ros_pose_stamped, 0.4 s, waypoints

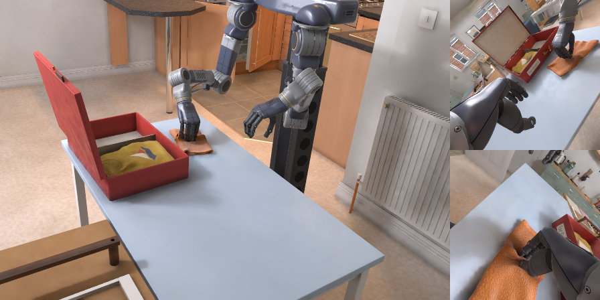R 416 3 21, 0 0 -100, 13 99 0, 3, tips 12 33 124, 21 51 126, 1 51 126, -13 47 122, -28 49 109. L 321 288 152, 14 -6 -99, -91 39 -15, 46, tips 15 -16 125, 21 -77 126, 4 -77 125, -12 -77 121, -27 -79 109. Base. Camera 1127 1302 776, -49 -73 -48, -85 53 6
right_pose: {position: {x: 0.4155, y: 0.0026, z: 0.0208}, orientation: {x: -0.065, y: -0.998, z: -0.002, w: 0.002}}
right_gripper: {position: 0.0028}
right_thumb: {thumb_x: 0.0121, thumb_y: 0.0332, thumb_z: 0.1244}
right_index: {index_x: 0.0208, index_y: 0.0510, index_z: 0.1258}
right_middle: {middle_x: 0.0013, middle_y: 0.0510, middle_z: 0.1262}
right_ring: {ring_x: -0.0126, ring_y: 0.0473, ring_z: 0.1218}
right_little: {little_x: -0.0277, little_y: 0.0487, little_z: 0.1093}
left_pose: {position: {x: 0.3208, y: 0.2880, z: 0.1518}, orientation: {x: -0.550, y: 0.832, z: -0.064, w: 0.043}}
left_gripper: {position: 0.0458}
left_thumb: {thumb_x: 0.0153, thumb_y: -0.0163, thumb_z: 0.1245}
left_index: {index_x: 0.0212, index_y: -0.0771, index_z: 0.1256}
left_middle: {middle_x: 0.0041, middle_y: -0.0770, middle_z: 0.1251}
left_ring: {ring_x: -0.0124, ring_y: -0.0771, ring_z: 0.1214}
left_little: {little_x: -0.0274, little_y: -0.0789, little_z: 0.1093}
base: {forward: 0.0000, left: 0.0000, turn_left: 0.000}

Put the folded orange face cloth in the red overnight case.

right_pose: {position: {x: 0.4153, y: -0.0142, z: 0.1523}, orientation: {x: -0.175, y: -0.985, z: 0.006, w: -0.001}}
right_gripper: {position: 0.0000}
right_thumb: {thumb_x: 0.0192, thumb_y: 0.0707, thumb_z: 0.1068}
right_index: {index_x: 0.0189, index_y: 0.0282, index_z: 0.1149}
right_middle: {middle_x: 0.0047, middle_y: 0.0388, middle_z: 0.1199}
right_ring: {ring_x: -0.0124, ring_y: 0.0466, ring_z: 0.1211}
left_pose: {position: {x: 0.3210, y: 0.2881, z: 0.1517}, orientation: {x: -0.550, y: 0.832, z: -0.064, w: 0.043}}
left_gripper: {position: 0.0457}
left_thumb: {thumb_x: 0.0151, thumb_y: -0.0160, thumb_z: 0.1246}
left_index: {index_x: 0.0212, index_y: -0.0773, index_z: 0.1257}
left_middle: {middle_x: 0.0042, middle_y: -0.0764, middle_z: 0.1253}
left_ring: {ring_x: -0.0124, ring_y: -0.0770, ring_z: 0.1213}
left_little: {little_x: -0.0275, little_y: -0.0791, little_z: 0.1093}
base: {forward: 0.0001, left: 0.0001, turn_left: 0.000}
